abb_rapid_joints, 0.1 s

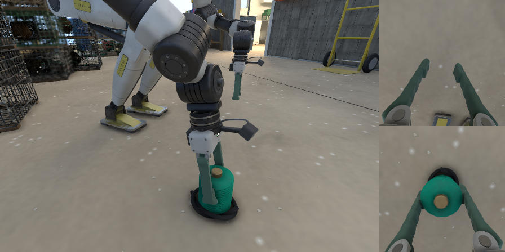R joints 71 37 -66 66 -33 -31 86, 565 -368 69, 17 1 -99, 3 -100 0, 78. L joints 53 18 -31 82 -58 -68 91, 490 209 128, 0 0 -100, 8 -100 0, 61. Torso joints 14. Camera 658 -706 402, -38 81 -44, 91 42 -1
T_ROB_R: MoveAbsJ [71.5,37.2,-66.2,65.8,-32.5,-31.2,85.7], vmax, fine, tool0;
T_ROB_R: g_MoveTo 78.0;
T_ROB_L: MoveAbsJ [53.4,17.9,-30.8,82.4,-57.6,-68.4,91.0], vmax, fine, tool0;
T_ROB_L: g_MoveTo 61.0;
Set_torso [14.3];

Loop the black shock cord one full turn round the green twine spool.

T_ROB_R: MoveAbsJ [71.1,38.8,-63.8,63.1,-32.5,-28.8,86.1], vmax, fine, tool0;
T_ROB_R: g_MoveTo 68.0;
